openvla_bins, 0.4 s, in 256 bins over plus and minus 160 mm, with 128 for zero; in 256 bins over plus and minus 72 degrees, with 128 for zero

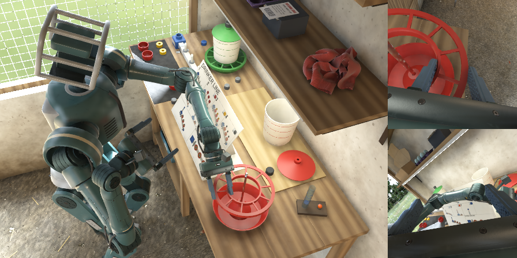R -98 24 1186, 65 -51 56, 66 74 -9, 110. L 99 227 1400, 21 98 3, -95 21 -21, 53. Base. Camera 1346, 2 -67 -75

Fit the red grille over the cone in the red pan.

128 128 128 128 128 128 255 126 163 167 128 128 128 101 128 128 128
